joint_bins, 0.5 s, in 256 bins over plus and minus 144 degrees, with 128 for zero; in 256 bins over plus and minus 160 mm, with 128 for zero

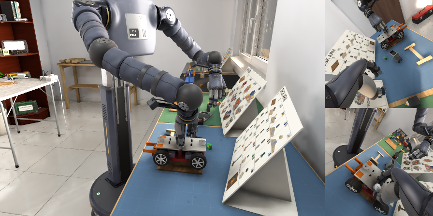R joints 65 20 -81 39 108 -89 -119, 560 -176 853, 0 -1 -100, -67 74 -1, 21, tips 15 30 124, 24 66 126, 7 66 125, -10 40 66, -22 39 60. L joints 17 46 -35 116 51 -62 -6, 449 169 895, 0 0 -100, -67 74 0, 37, tips 14 -20 125, 23 -73 125, 7 -73 125, -10 -40 66, -21 -39 59. Torso joints 779. Base. Camera 996 -687 1216, -68 66 -33, 70 72 0

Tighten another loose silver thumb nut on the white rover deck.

122 145 129 157 121 162 179 4 130 144 122 127 119 125 128 120 125 129 128 124 129 128 124 128 128 128 128 128 128 128 100 128 128 128 128 128 128 128 128 128 128 128 128 128 128 128 129 128 128 128
